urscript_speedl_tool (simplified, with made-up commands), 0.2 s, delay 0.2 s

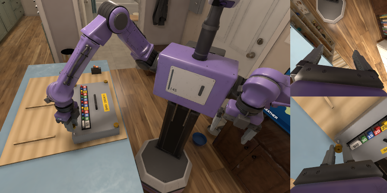R -282 606 449, 0 100 0, 18 0 98, 26. L 331 428 326, 0 100 0, 89 0 -46, 94. Base. Camera 1562, 6 66 75, 100 -9 0

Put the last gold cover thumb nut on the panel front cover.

right: speedl(in_tool([0.012, -0.001, 0.096, 0.00, 0.00, 0.00]), a=5)
right: rq_move(255)
left: speedl(in_tool([0.000, 0.000, 0.000, 0.00, 0.00, 0.00]), a=5)
left: rq_move(0)
set_base([0.000, 0.000, 0.00])
